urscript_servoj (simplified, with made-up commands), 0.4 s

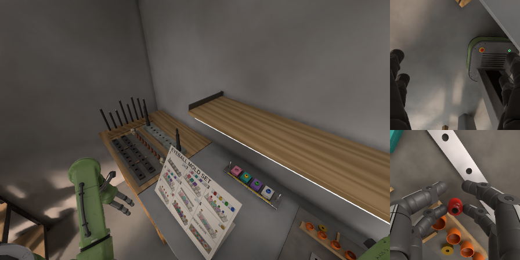R joints 62 -19 81 45 118 140 -40, 242 -569 77, -13 -3 -99, -20 98 0, 18, tips 18 -17 146, 18 17 147, -18 18 147, -18 -18 147. L joints 32 -37 92 64 75 -165 133, 369 379 137, 0 0 -100, 0 -100 0, 126, tips 18 74 147, 18 -74 147, -18 -74 147, -18 74 147. Torso joints 742. Base. Camera 119 6 755, 80 6 -59, 7 -100 0
right: servoj([1.0809, -0.3332, 1.4154, 0.7838, 2.0612, 2.4426, -0.6928])
right: rq_move(220)
right: set_thumb([0.018, -0.017, 0.146])
right: set_index([0.018, 0.017, 0.147])
right: set_middle([-0.018, 0.018, 0.147])
right: set_ring([-0.018, -0.018, 0.147])
left: servoj([0.5640, -0.6536, 1.5992, 1.1194, 1.3127, -2.8783, 2.3195])
left: rq_move(0)
left: set_thumb([0.018, 0.074, 0.147])
left: set_index([0.018, -0.074, 0.147])
left: set_middle([-0.018, -0.074, 0.147])
left: set_ring([-0.018, 0.074, 0.147])
set_torso([0.742])
set_base([0.000, 0.000, 0.0000])

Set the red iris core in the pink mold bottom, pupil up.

right: servoj([1.0541, -0.3530, 1.4272, 0.7928, 2.0535, 2.4515, -0.6908])
right: rq_move(219)
right: set_index([0.018, 0.017, 0.146])
right: set_middle([-0.018, 0.014, 0.145])
right: set_ring([-0.018, -0.014, 0.146])
left: servoj([0.5644, -0.6526, 1.5986, 1.1187, 1.3128, -2.8782, 2.3192])
set_base([0.000, 0.000, -0.0002])
